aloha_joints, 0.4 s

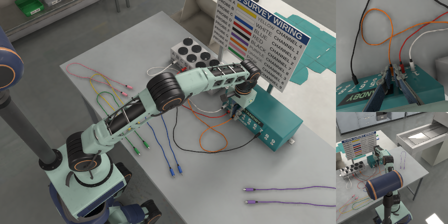R joints 23 50 15 65 -13 67 -8, 636 -162 54, 0 0 -100, 0 100 0, 10. Torso joints 318. Base. Camera -9 -526 1134, 33 43 -84, 78 -63 -2
[0.401, 0.870, 0.267, 1.129, -0.225, 1.171, -0.133, 0.07, 0.318, 0.000, 0.000, 0.000]

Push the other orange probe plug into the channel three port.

[0.401, 0.873, 0.267, 1.123, -0.225, 1.173, -0.134, 0.18, 0.318, 0.000, 0.000, 0.000]
